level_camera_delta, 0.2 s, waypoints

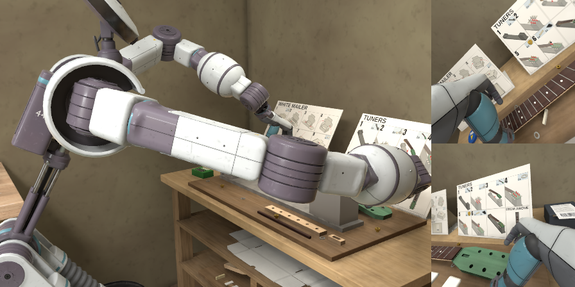R 493 496 1287, -36 71 60, 86 0 52, 56, tips 21 6 154, 21 110 155, 9 54 93. L 228 429 1686, -7 99 14, -86 1 -50, 42, tips 21 -15 153, 21 -100 155, 9 -54 93. Base. Camera 566, -1 23 97, 100 4 0

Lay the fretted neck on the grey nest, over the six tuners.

R499501500500500500499i500500500m500500500 L527524485501499499501t500500500i500500500m500500500 B500500500
